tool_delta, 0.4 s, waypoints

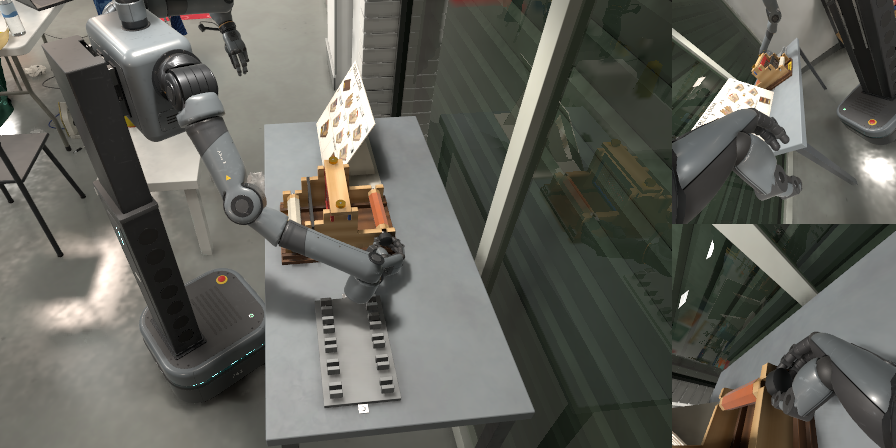R 143 1036 984, -13 15 98, 94 34 7, 28, tips 14 25 123, 26 71 125, 6 67 125, -14 43 56. L -380 924 1813, 11 99 -2, -49 8 87, 52, tips 17 -12 124, 27 -81 125, 6 -81 125, -13 -40 66. Base. Camera 1105, 0 70 71, 100 0 0

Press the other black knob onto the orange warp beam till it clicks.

R500500499501500500505t500497499i500503499m500503500r500500500 L502501499500500500499t500500500i500500500m500500500r500500499 B500500498
